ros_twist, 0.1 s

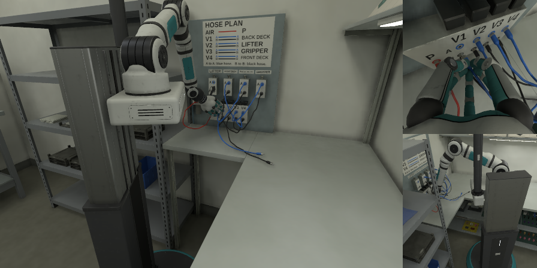R 345 619 144, 64 43 -63, 0 -83 -56, 13, tips 0 -14 147, 13 -4 147, 10 11 148, -10 11 148, -12 -4 147. Base. Camera 224 -713 530, 1 93 -37, 100 -2 -2

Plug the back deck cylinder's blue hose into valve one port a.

twist: {linear: {x: 0.001, y: 0.009, z: -0.006}, angular: {x: 0.00, y: 0.00, z: 0.00}}
gripper: {position: 0.000}
thumb: {thumb_x: 0.000, thumb_y: 0.000, thumb_z: 0.000}
index: {index_x: 0.000, index_y: 0.000, index_z: 0.000}
middle: {middle_x: 0.000, middle_y: 0.000, middle_z: 0.000}
ring: {ring_x: 0.000, ring_y: 0.000, ring_z: 0.000}
little: {little_x: 0.000, little_y: 0.000, little_z: 0.000}
cmd_vel: {linear: {x: 0.000, y: 0.000}, angular: {z: 0.00}}
